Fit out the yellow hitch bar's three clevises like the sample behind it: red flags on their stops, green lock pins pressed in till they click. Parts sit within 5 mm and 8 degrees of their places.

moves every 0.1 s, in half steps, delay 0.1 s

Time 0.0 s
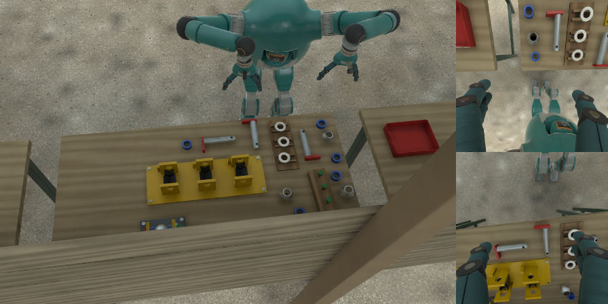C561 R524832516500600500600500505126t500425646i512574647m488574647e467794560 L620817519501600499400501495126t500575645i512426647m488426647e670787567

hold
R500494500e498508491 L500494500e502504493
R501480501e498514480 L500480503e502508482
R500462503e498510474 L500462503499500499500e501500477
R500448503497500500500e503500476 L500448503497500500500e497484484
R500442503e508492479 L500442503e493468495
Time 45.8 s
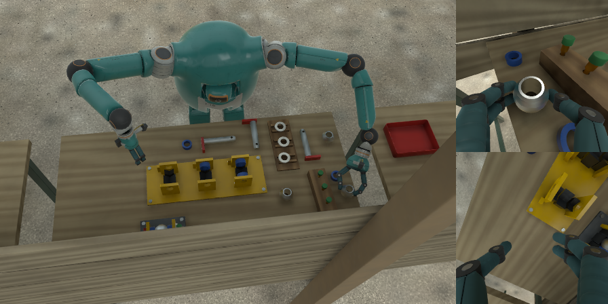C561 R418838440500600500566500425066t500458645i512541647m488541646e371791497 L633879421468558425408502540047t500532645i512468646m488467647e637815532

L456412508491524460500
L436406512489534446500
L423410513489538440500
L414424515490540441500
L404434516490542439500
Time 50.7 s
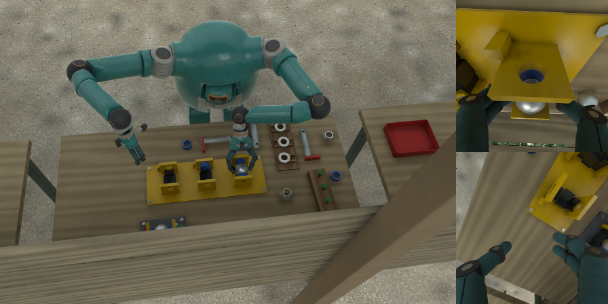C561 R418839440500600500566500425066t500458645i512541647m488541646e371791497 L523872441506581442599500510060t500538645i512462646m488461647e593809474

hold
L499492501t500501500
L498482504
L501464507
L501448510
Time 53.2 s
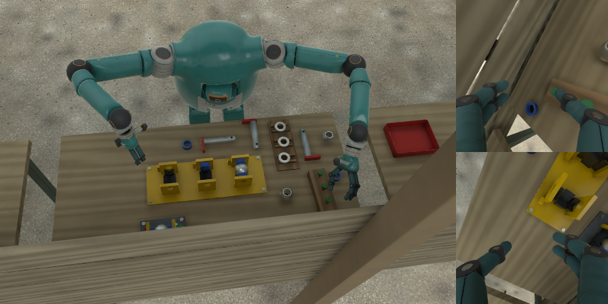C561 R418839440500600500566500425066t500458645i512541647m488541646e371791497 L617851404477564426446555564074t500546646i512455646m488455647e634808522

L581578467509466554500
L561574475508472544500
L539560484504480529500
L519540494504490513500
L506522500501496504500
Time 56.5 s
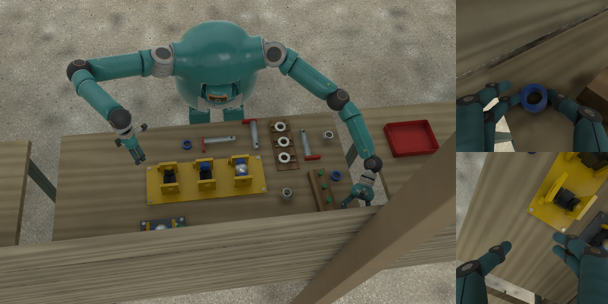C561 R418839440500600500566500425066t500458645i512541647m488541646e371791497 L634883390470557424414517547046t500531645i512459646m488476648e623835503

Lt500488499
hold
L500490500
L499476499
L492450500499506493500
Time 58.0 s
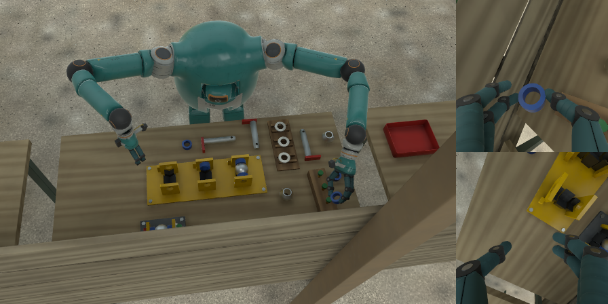C561 R418839440500600500566500425066t500458645i512541647m488541646e371791497 L605839399477565427462563568044t500528646i512459646m488474648e631804516

L389448530495532459500e487466485
L385458531496534460500
L382464534496534460500
L378476535498534459500
L372478535498536459500
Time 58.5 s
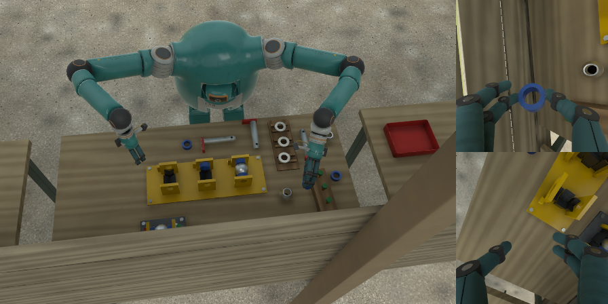C561 R418839440500600500566500425066t500458645i512541647m488541646e371791497 L575826408482570431510572569044t500528646i512459646m488474648e627796511

L372488535498536459500
L376496536498536462500e448476439
L379504536498536462500e439472439
L381510535499536463500e427476434
L379520533501538462500e418480434
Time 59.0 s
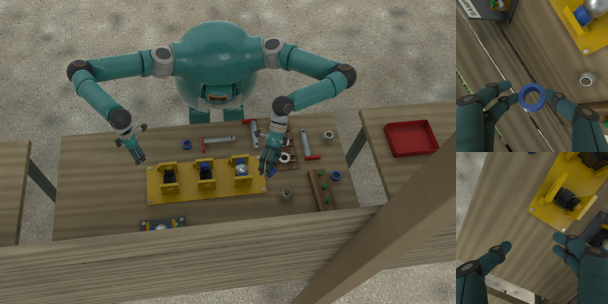C561 R418839440500600500566500425066t500458645i512541647m488541646e371791497 L542824417487574434556561556044t500528646i512459646m488474648e614790495

L384528532501538462500e410484436
L386536532500536465500e407488441
L389550533502536463500e401496444
L394556531502538463500e396500451
L399564529502538466500e396506459
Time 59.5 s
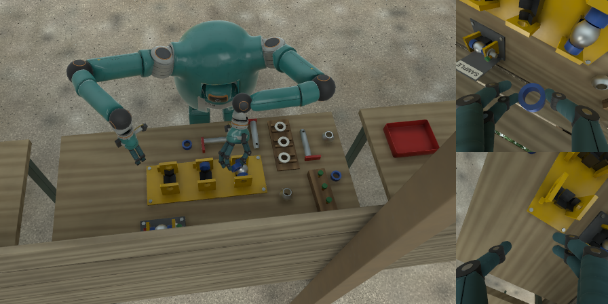C561 R418839440500600500566500425066t500458645i512541647m488541646e371791497 L511833426492578438589534531044t500528646i512459646m488473648e590787478

L408578526502538466500
L419584524503538468500
L441582518503532473500
L460572512502522482500
L480552507502512490500
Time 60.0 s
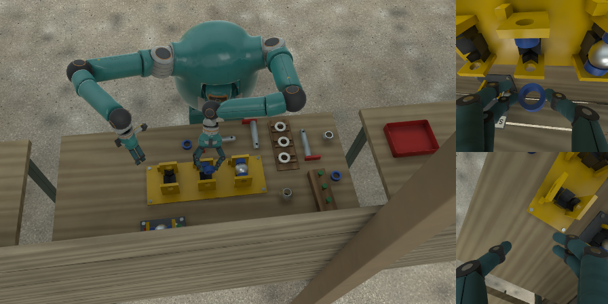C561 R418839440500600500566500425066t500458645i512541647m488541646e371791497 L489853433496581442600504499044t500528646i512459646m488473648e565791469

L494528503500504497500
L500510500
hold
hold
hold
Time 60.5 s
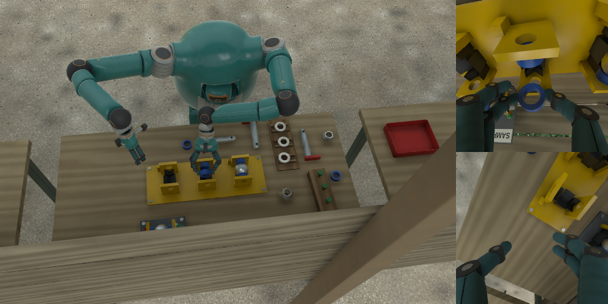C561 R418839440500600500566500425066t500458645i512541647m488541646e371791497 L486861433497581442600500494044t500528646i512459646m488473648e561795468

hold
L501508499497500500500
L503520497496502498500
L502532496493504498500
L502538493492504500500
L502538493493502498500
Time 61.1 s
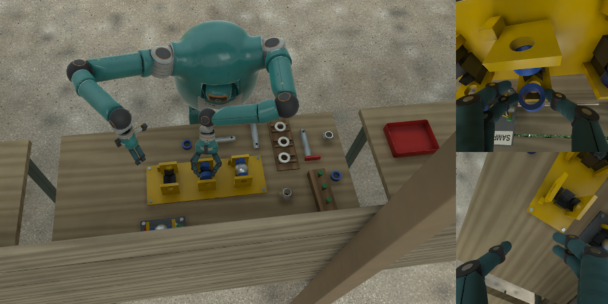C561 R418839440500600500566500425066t500458645i512541647m488541646e371791497 L486866433496579439600499492044t500528646i512459646m488473648e560797467

L502532493
L502522496
L500512497
L500506500
L500502500
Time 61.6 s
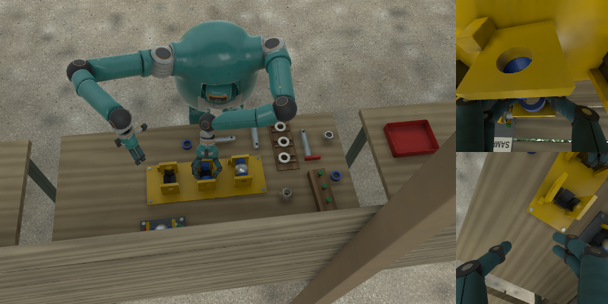C561 R418839440500600500566500425066t500458645i512541647m488541646e371791497 L487872431497578437600498492044t500528646i512459646m488473648e559802467

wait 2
Lt500501500m500506499
Lt500501500m500501500
Lt500501500i500498500m500498500
Lt500502500i500497500m500497500
Lt500503500i500495500m500496500
Lt500510500i500492500m500489499
Lt500512500i500492500m500487498
Li500496500m500490498
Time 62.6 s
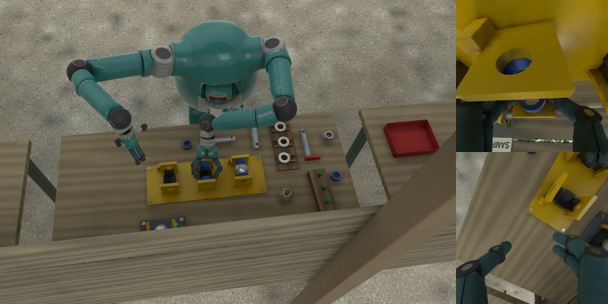C561 R418839440500600500566500425066t500458645i512541647m488541646e371791497 L487872431497578437600498492055t500533646i512454647m488468649e559802466

Li500501500m500495499
L501494501t500506500i500499500m500495500
L500484506i500501500m500496500
L501466510i500503500
L502444514500498503500i500504500
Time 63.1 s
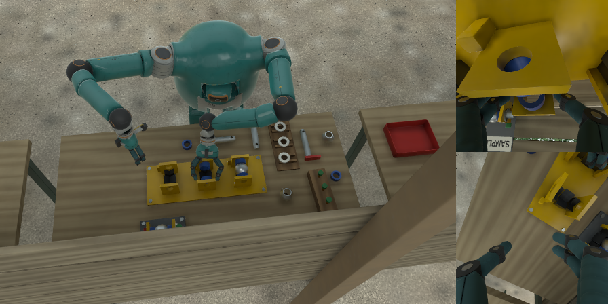C561 R418839440500600500566500425066t500458645i512541647m488541646e371791497 L487871432497578437600498492074t500545646i512451647m488456647e560801467

L514430512499490511500
L534428507502478526500i500502500
L561434499503464543500
L584446492504452558500
L598460487508446566500
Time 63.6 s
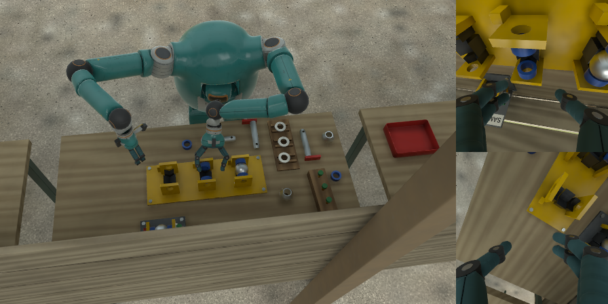C561 R418839440500600500566500425066t500458645i512541647m488541646e371791497 L493854434492577437598516507075t500546646i512454647m488455647e572793470

L603472485509446567500
L604482484512448567500
L606490486515448567500
L608496486518448567500
L610502484521448568500
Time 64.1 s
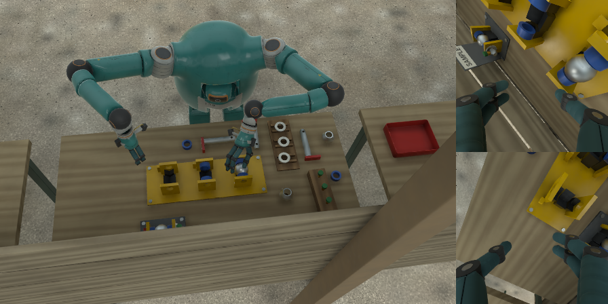C561 R418839440500600500566500425066t500458645i512541647m488541646e371791497 L520847430475573437556564552074t500546646i512454647m488455647e608801485

L610510484523450568500
L607516484525452566500
L606524486528454567500
L603532485531454567500
L597540485533456567500
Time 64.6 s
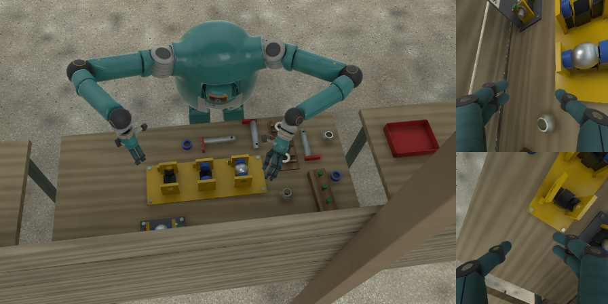C561 R418839440500600500566500425066t500458645i512541647m488541646e371791497 L549850426459567438483561577074t500546646i512454647m488455647e630807512

L593550486536456567500
L583560487537460561500
L564566491531466553500e509528519
L543558494524476538500e505528509
L520542498513488520500e503522503
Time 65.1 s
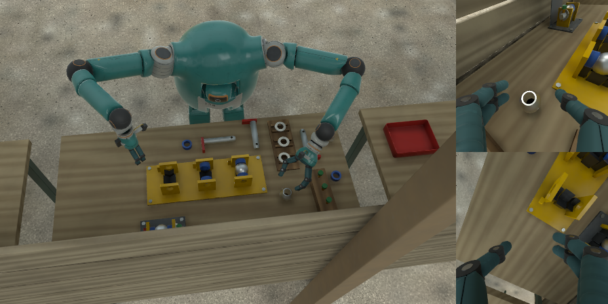C561 R418839440500600500566500425066t500458645i512541647m488541646e371791497 L572864423446559440432511572074t500546646i512454647m488455647e635812524

L504520499
L499510501
hold
hold
hold
L500500500
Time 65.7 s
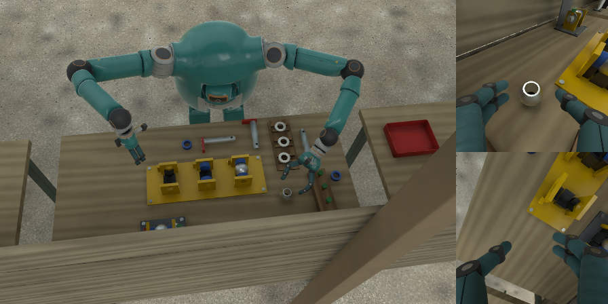C561 R418839440500600500566500425066t500458645i512541647m488541646e371791497 L574870423444557441428500569074t500546646i512454647m488455647e635815524

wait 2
L497510497
L493522493t500491500i500507500m500507500
L488536487t500498500i500503500m500503500
L485542484t500491499i500508500m500507499
L487542485t500501500i500501500m500500499
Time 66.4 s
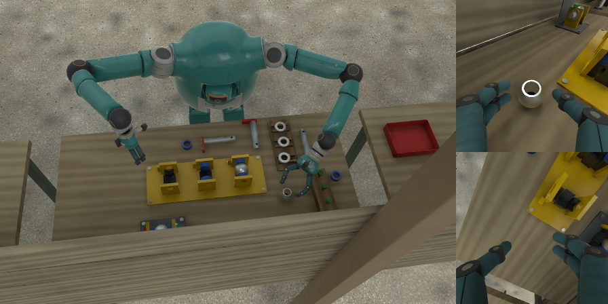C561 R418839440500600500566500425066t500458645i512541647m488541646e371791497 L572875420443557441428500569066t500542646i512458647m488459647e634818522

L489536488t500501500m500499500
L493524493i500498500
L496512496
L500506497
hold
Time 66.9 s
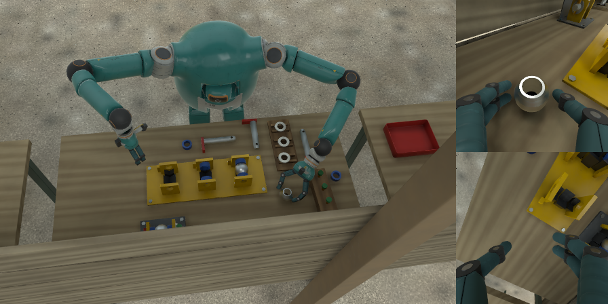C561 R418839440500600500566500425066t500458645i512541647m488541646e371791497 L570882418443557441428500569066t500542646i512459647m488458647e633823518

L500500500
hold
Lt500496500i500504500m500504500
Lt500488500i500512500m500512500
Li500512500m500512500
Lt500493500i500506500m500507500
Lt500492498i500504499m500505499
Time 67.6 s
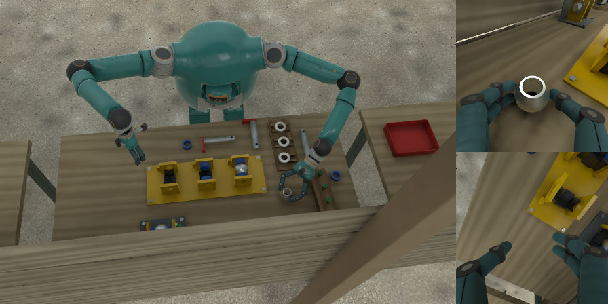C561 R418839440500600500566500425066t500458645i512541647m488541646e371791497 L570882418444557441428500569051t500535646i512467647m488466647e633824518

Lt500478493i500514496m500514496
Lt500467487i500524493m500524493
Lt500468487i500524493m500525493
Lt500466487i500528492m500528492
hold
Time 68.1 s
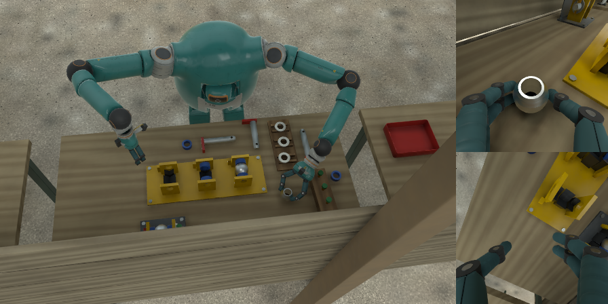C561 R418839440500600500566500425066t500458645i512541647m488541646e371791497 L570882418444557441428500569047t500532645i512468646m488467646e633824518

hold
L500488500
L497474500499500499500
L487448501491508487500
L473428506484516471500
L453418510477526456500
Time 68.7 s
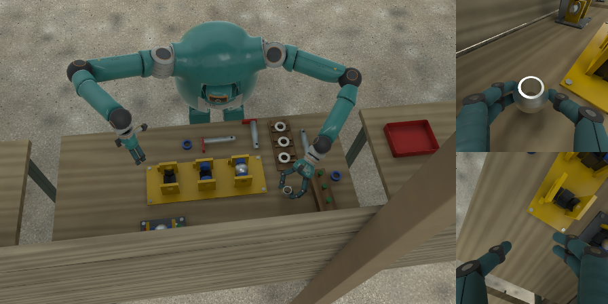C561 R418838440500600500566500425066t500458645i512541647m488541646e371791497 L569875418445559440431508572047t500532645i512468646m488467646e633820518

L437420514472532445500
L423428519469538436500
L405430521468546429500
L391438523470550425500e454470423
Re501494501 L381448524473554422500e430464402
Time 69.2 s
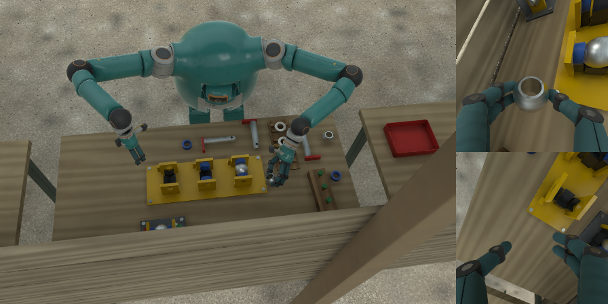C561 R418839440500600500566500425066t500458645i512541647m488541646e371791497 L549856423462569439477557579047t500532645i512468646m488467646e629807510

L374460525476558419500e405458389
L366468527479562417500e380450385
L364482531486562416500e353444391
L367486529491562419500e336438411
L371494527495562423500
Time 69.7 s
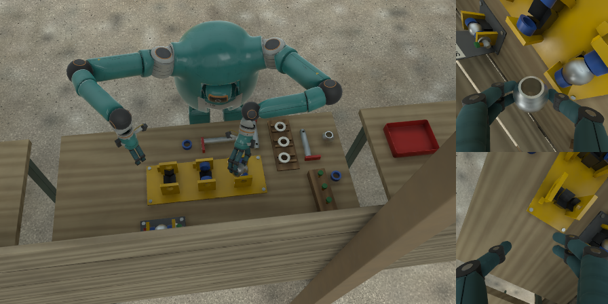C561 R418838440500600500566500425066t500458645i512541647m488541646e371791497 L515848430486579440563554556047t500532645i512468646m488467646e601795482

L374508530500562425500
L387518527502556434500
L413530520505544449500
L447532513504528469500
L478524506501514486500
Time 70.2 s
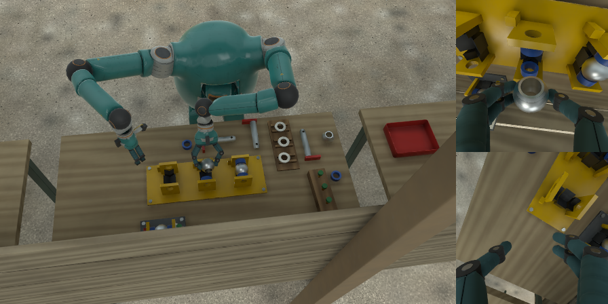C561 R417839440500600500566500425066t500458645i512541647m488541646e371790497 L487853436506582443599503515047t500532645i512468646m488467646e559786470

L497514503
hold
hold
hold
L500498500
hold
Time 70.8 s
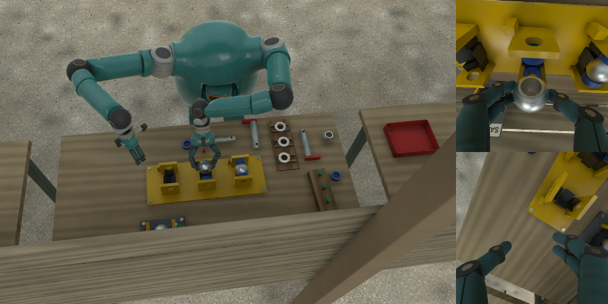C561 R418839440500600500566500425066t500458645i512541647m488541646e371790497 L486856437507582443599500511047t500532645i512468646m488467646e554788470

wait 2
L501502501
L501510501
L501520501
L501528501
L501532501501502499500
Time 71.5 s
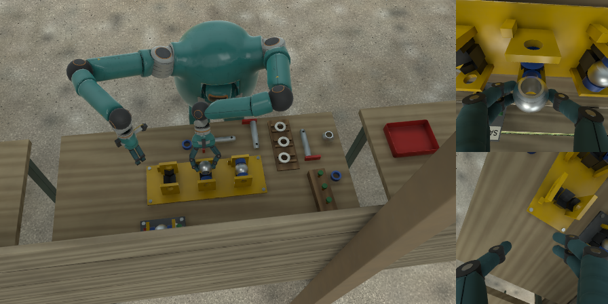C561 R418839440500600500566500425066t500458645i512541647m488541646e371790498 L486859437507582443599500511047t500532645i512468646m488467646e554789469

L500534500
L500532500500500500500
L501532501
L501528501
L499522501
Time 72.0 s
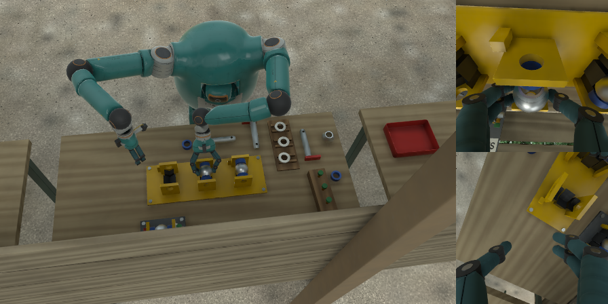C561 R418839440500600500566500425066t500458645i512541647m488541646e371790497 L486869437507582443599499511047t500532645i512468646m488467646e553795468

L499514501
L500506500
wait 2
L500502500t500483496i500515497m500515497
Lt500501500i500501500m500501500
Lt500501500i500499500m500499500
Lt500502500i500497500m500497500
Lt500503500i500496500m500496500
